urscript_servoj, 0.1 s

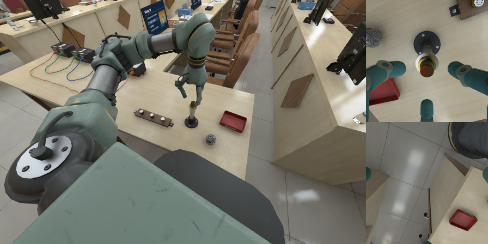R joints -15 131 29 110 -81 101 93, 380 -346 358, 0 0 -100, 0 100 0, 142, tips 0 -82 147, 71 41 147, -71 41 147. L joints 88 44 -74 111 -134 131 127, 462 210 199, 0 0 -100, -30 95 0, 61, tips 0 38 147, 33 -19 147, -33 -19 146. Torso joints 347. Base. Head 31 54. Camera 88 37 572, 50 31 -81, 52 -86 0
servoj([-0.2645, 2.2880, 0.5000, 1.9222, -1.4204, 1.7586, 1.6205]) # right
rq_move(0) # right
set_thumb([0.000, -0.082, 0.147]) # right
set_index([0.071, 0.041, 0.147]) # right
set_middle([-0.071, 0.041, 0.147]) # right
servoj([1.5328, 0.7614, -1.2947, 1.9293, -2.3387, 2.2780, 2.2233]) # left
rq_move(146) # left
set_thumb([0.000, 0.038, 0.147]) # left
set_index([0.033, -0.019, 0.147]) # left
set_middle([-0.033, -0.019, 0.146]) # left
set_torso([0.347])
set_base([0.000, 0.000, 0.0000])
set_head([0.5443, 0.9400])

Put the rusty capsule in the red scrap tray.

servoj([1.4910, 0.7652, -1.2956, 1.9399, -2.3564, 2.2479, 2.2410]) # left
rq_move(189) # left
set_thumb([0.000, 0.025, 0.147]) # left
set_index([0.022, -0.013, 0.147]) # left
set_middle([-0.023, -0.013, 0.146]) # left
set_base([0.000, 0.000, -0.0001])
